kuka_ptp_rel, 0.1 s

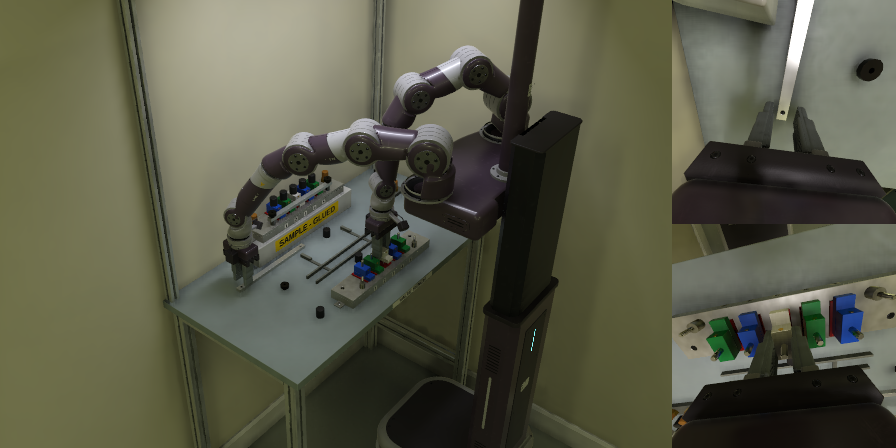R joints -56 49 47 75 1 10 55, 255 106 73, -1 0 -100, 0 100 0, 23. L joints 27 88 8 49 0 35 63, 509 420 38, 1 0 -100, -100 -1 -1, 30. Torso joints 932. Base. Camera -790 1575 1382, 53 -64 -56, -77 -64 0

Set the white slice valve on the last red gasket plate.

R: PTP_REL {A1 -0.09, A2 0.28, A3 0.06, A4 -0.15, A5 -0.03, A6 -0.18, A7 0.12}
R: GRIP(0.4)
